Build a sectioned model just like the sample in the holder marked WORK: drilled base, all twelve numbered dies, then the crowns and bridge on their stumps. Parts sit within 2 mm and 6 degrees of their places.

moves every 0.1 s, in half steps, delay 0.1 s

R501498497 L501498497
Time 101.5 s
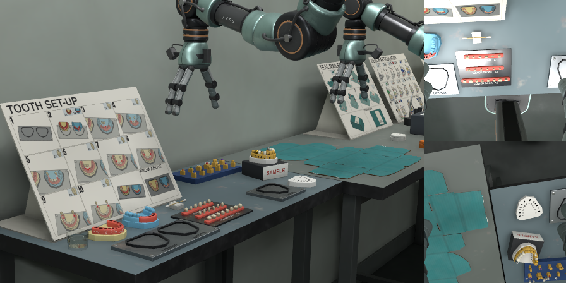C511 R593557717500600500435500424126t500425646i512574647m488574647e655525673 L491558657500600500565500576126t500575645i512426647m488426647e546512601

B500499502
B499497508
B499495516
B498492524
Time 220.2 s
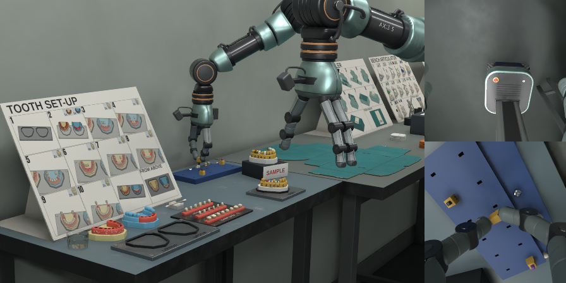C511 R495602732500600500458500591052t500488644i512512644m488602629e563501739 L543557536500600500444500583126t500575645i512426647m488426647e612512574

R528486479500434500500
R539488473500414500500
R542492469499406498500
R542492469499402498500
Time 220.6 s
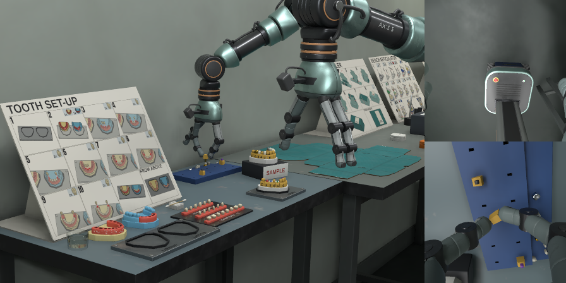C511 R501600727500600500419499558052t500488644i512512644m488602629e567498743 L543558536500600500444500583126t500575645i512426647m488426647e612512574

R542494469500400500500
R542496469500400500500
R541496467499402498500
R543496467499400498500
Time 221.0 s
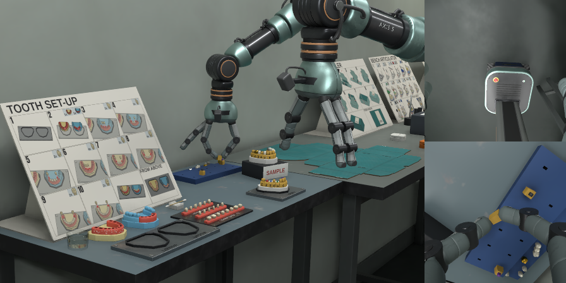C511 R509600721500600500401500490052t500488644i512512644m488602629e571497746 L543558536500600500444500583126t500575645i512426647m488426647e612512574

R544496469500400500500
R544496469500400500500
R542496469500402500500
R542496469499404498500
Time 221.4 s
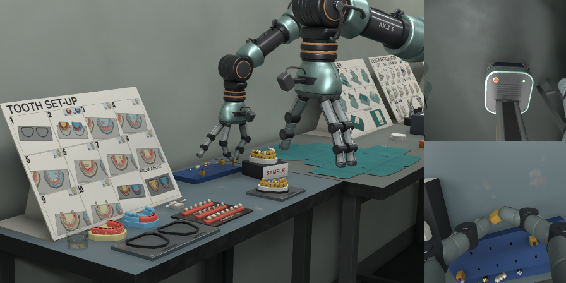C511 R518599714500600500433500426052t500488644i512512644m488602629e576497748 L543558536500600500444500583126t500575645i512426647m488426647e612512574

R544496469499400498500
R542496469500402500500
R542496469500400500500
R544496469500400500500
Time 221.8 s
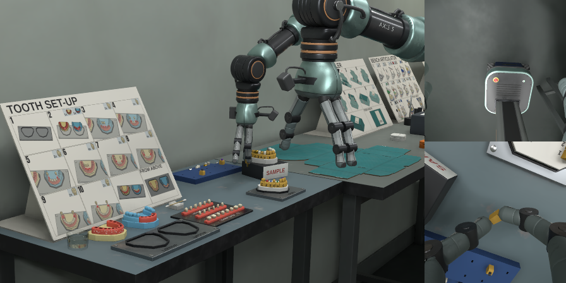C511 R526599707500600500499500400052t500488644i512512644m488602629e581498748 L543558536500600500444500583126t500575645i512426647m488426647e612512574

R542496469500400500500
R542496469499402498500
R543496467499400498500
R542498469500402500500
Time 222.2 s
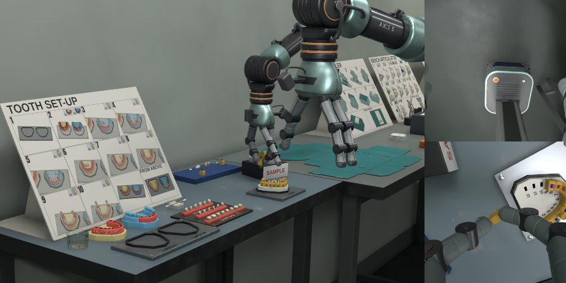C511 R535598701501600500566500424052t500488644i512512644m488602629e588501746 L543557536500600500444500583126t500575645i512426647m488426647e612512574

R542500469500402500500
R542502469500402500500
R537504473500416500500
R528506479500434500500
